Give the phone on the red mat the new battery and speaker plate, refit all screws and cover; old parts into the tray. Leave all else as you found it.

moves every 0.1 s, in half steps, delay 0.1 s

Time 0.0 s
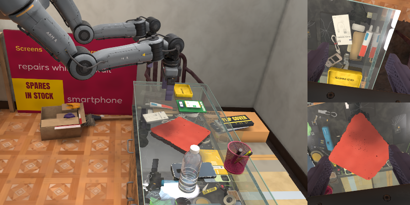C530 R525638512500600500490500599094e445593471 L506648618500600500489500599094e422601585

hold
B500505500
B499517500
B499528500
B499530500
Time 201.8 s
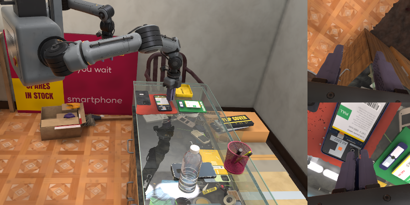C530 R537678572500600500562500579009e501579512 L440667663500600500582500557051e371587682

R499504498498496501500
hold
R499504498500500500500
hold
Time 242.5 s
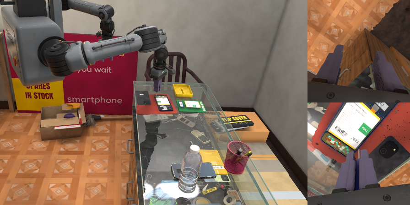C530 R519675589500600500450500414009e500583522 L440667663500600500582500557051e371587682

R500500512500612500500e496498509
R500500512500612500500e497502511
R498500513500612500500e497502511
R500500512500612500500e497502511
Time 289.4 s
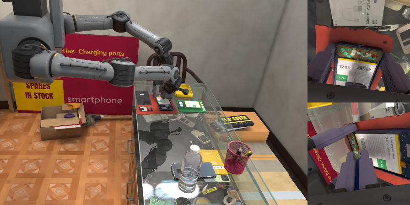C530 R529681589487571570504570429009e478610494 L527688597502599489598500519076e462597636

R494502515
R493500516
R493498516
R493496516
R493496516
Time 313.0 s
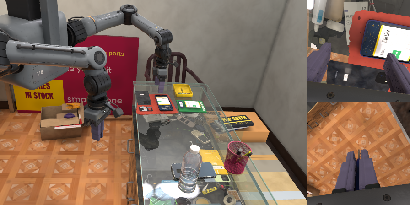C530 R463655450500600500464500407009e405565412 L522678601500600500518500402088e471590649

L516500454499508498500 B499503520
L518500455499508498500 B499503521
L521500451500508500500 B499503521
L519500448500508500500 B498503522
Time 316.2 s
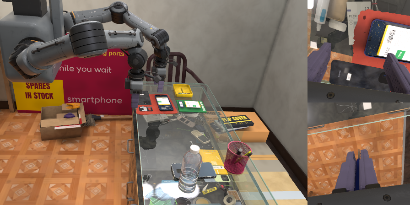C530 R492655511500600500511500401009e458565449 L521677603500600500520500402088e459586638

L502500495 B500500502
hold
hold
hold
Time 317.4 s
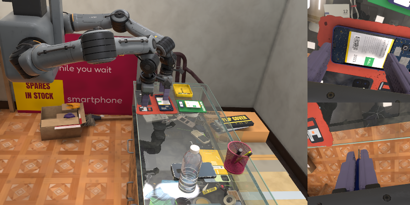C530 R504661526495598519511519402009e465573454 L530682587500600500519500402088e464593616

R568528579532500505500 L504502495500500500500
R568528579532502505500e528548537 L501500502
R567526577532502505500
R565524574532502505500
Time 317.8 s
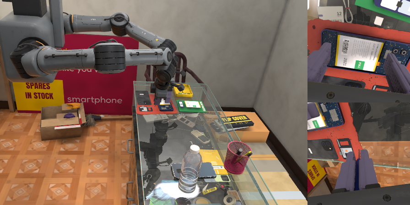C530 R519667543491590542509542410009e472583462 L532683585500600500518500402088e464595611

R560524569530502504500
R549520558524500502500
R535514542517500502500
R521506520510502501500
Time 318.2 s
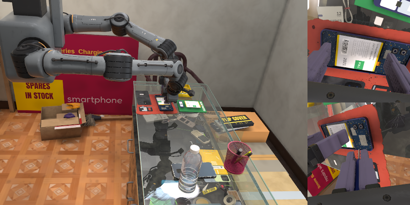C530 R531671557489580558507559420009e477595473 L532683585500600500518500402088e464595611

R506502506
hold
R500500500
R501502502 L501502502500500500497
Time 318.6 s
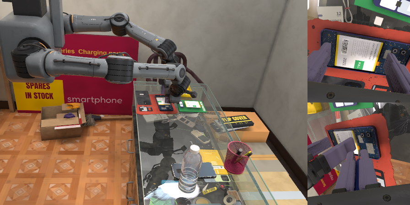C530 R535673560489576563506564424009e478598476 L532683584500600500518500402088e464595611

R499512507 L501512502
R496524514 L500522500
R496530518 L500520500
R496528518 L500512500
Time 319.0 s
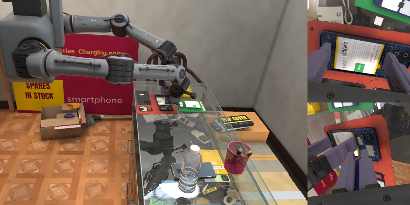C530 R534676562489577563506564424009e478600477 L532685585500600500518500402085e464596611

R499518510 L500510500
R499512503 L500508500
R500510500
R500510500 L500502500
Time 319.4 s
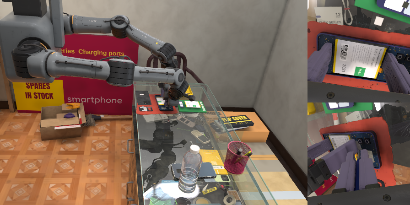C530 R534680565489576563506564424009e479603479 L532687585500600500518500402085e464598611

R500512500
R500514500 L500500500
R500516500
hold
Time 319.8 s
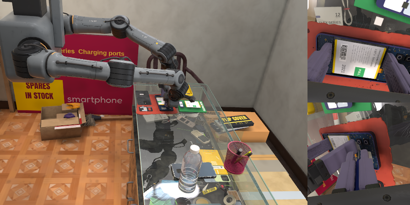C530 R534681564488575564506565425009e479603479 L532688585500600500518500402085e464598611

hold
L498500501500500500460
L498500501500500500460
L498500501500500500460
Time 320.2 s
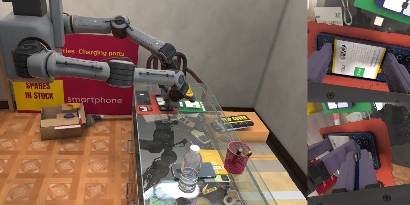C530 R534681564488575565506566425009e479604479 L532688585500600500518500402085e464598611

hold
L500500500500500500460
L500500500500500500490
L500500500500500500490
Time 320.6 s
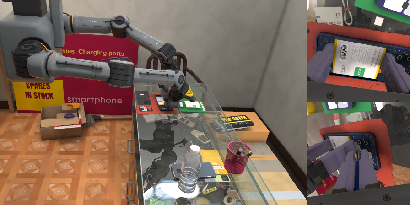C530 R534681565488575565506566425009e479604479 L532688585500600500518500402078e464598611

L500498500500500500490
L500494500
L500492500
L500490500
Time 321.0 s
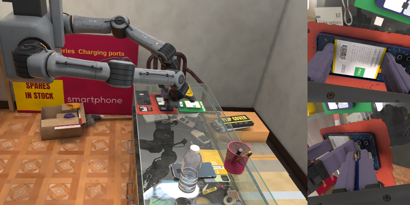C530 R534681565488575565506566425009e479604479 L532688585500600500518500402078e464598611

L500488500
L500488500
R497516499
L496498498498500501460
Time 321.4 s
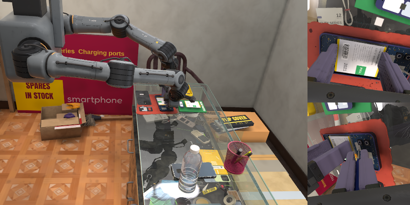C530 R535681564488575565506566425009e478604479 L532686585500600501518501402068e464597610

R496514500496500500500 L496504500500500500460
L497502502500500500460
L498502501
L497502499500500500460
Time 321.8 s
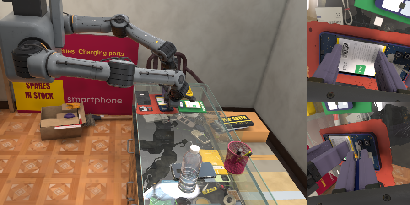C530 R535681565488575565506566425009e479604480 L532686585500600500518500402048e464596611

L497502499500500500460
hold
R498500501500500500500
L497502499
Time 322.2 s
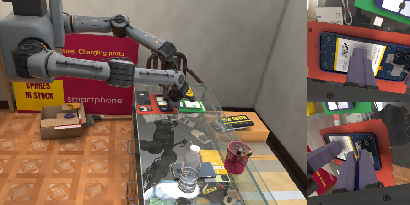C530 R535681565488575565506566425009e479604480 L532686585501600500519500402000e464597611

hold
hold
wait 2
L500500500500500500540
L500500500500500500540
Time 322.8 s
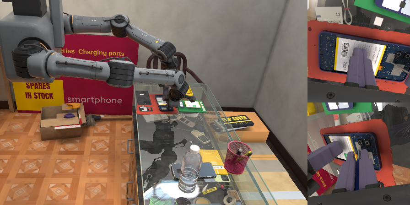C530 R535681565488575565506566425009e479604479 L532686585500600500519500402000e464597611

L500500500500500500540
L500500500500500500540
L498500501500500500540
L498500501500500500540
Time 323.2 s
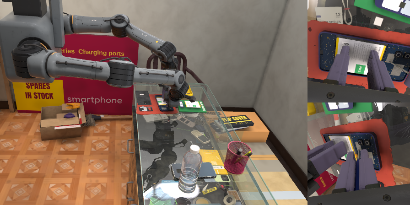C530 R535681565488575565506566425009e479604479 L532686585500600500519500402040e464597611

L500500500500500500540
L500500500500500500527
L500502500
hold
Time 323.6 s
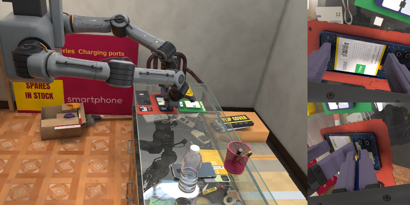C530 R535681565488575565506566425009e479604479 L532686585500600500518500402088e464596612

hold
hold
hold
R500496500 L500488500
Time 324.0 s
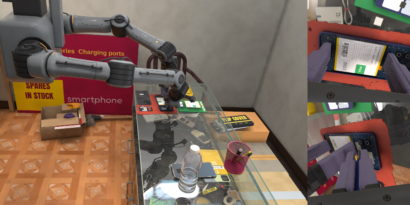C530 R534681565488575565506566425009e479604479 L532686585500600500519500402088e464597611

R500490500 L500478500
R500486500 L500482500
R500486500
hold
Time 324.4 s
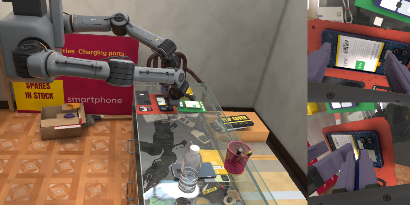C530 R534678565488575565506566425009e478603479 L532683585501600500519500402088e464595612

hold
R502500499
hold
L500502500500500500497
R499508498498500501500 L500512500
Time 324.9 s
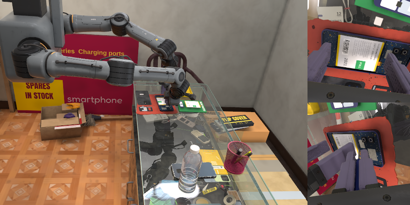C530 R535678565488575565506566425009e478602479 L532683585500600500519500402088e464595612

R498516497496500500500 L502520499
R497516499 L502520499
R498510501 L502514499
R500508500 L500510500501500502500
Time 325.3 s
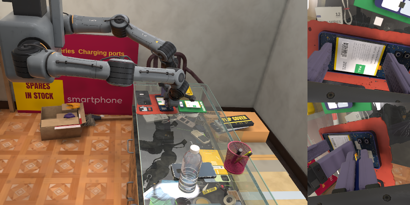C530 R534680564488577563506564424009e479603480 L532686584500600500519500402085e464597611

R500512500 L500508500
R500514500
R500518500
hold
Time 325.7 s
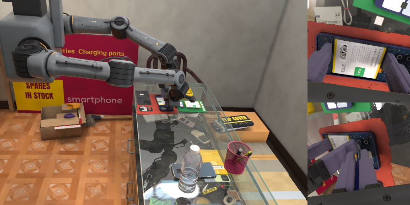C530 R534681564487575564506565425009e479603480 L532688584500600500518500402085e465598609

hold
hold
L498502501500500500460
L498502501500500500460
L498500501500500500460
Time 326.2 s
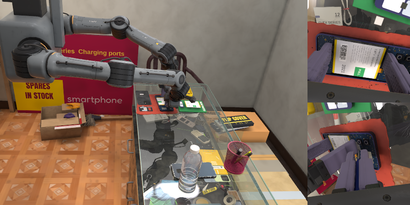C530 R535681564487575565506566425009e479604480 L532688584500600500518500402085e464598610

hold
L498502501500500500490
L498502501500500500490
L498500501500500500490
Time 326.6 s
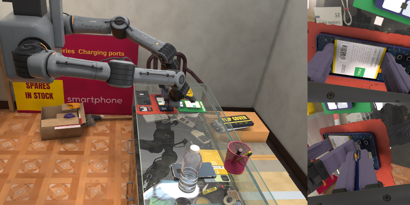C530 R535681564487575565506566425009e479604480 L532688584500600500518500402078e464598610

hold
L497496499
L497494499
L497492499
L498490501
L500488500
